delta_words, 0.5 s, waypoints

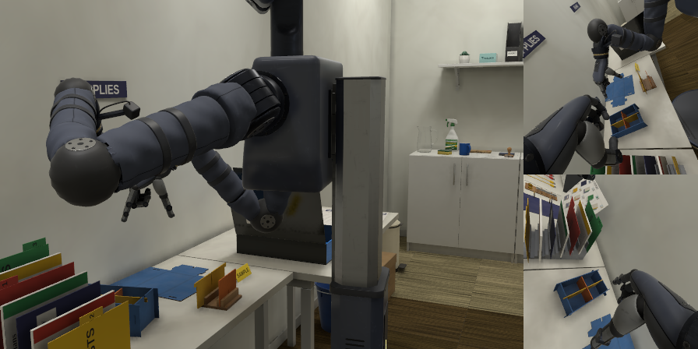R -294 310 1347, 0 100 0, -94 0 -33, 72, tips 15 -12 123, 15 105 124, 6 44 74, -10 40 67, -22 39 60. L -326 203 1127, 0 100 0, -6 0 -100, 20, tips 16 -22 107, 17 -72 107, 6 -44 74, -10 -40 66, -21 -39 60. Base. Camera 577, 0 15 99, 100 1 0

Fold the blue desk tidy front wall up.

R left 1 tipaway 0 close 1t500500500i500500500m500500500r500500501l500500500 L left 1t500500499i500500500m500500500r500500500l500500500 B500500385
